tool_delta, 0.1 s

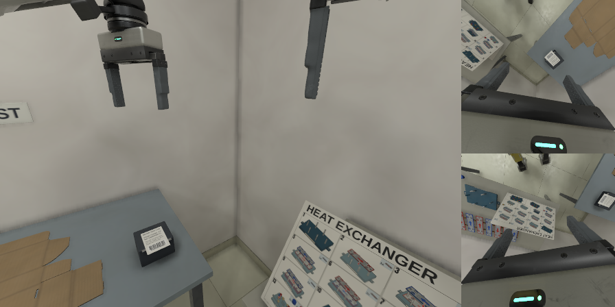R 136 0 175, 0 100 0, -91 0 41, 110. L -183 31 396, 0 100 0, -91 0 41, 110. Base. Head 24 20. Camera 1382, 0 34 94, 100 0 0

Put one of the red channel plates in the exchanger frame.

R501500500500500500500 L501500499500500500500 B543497440
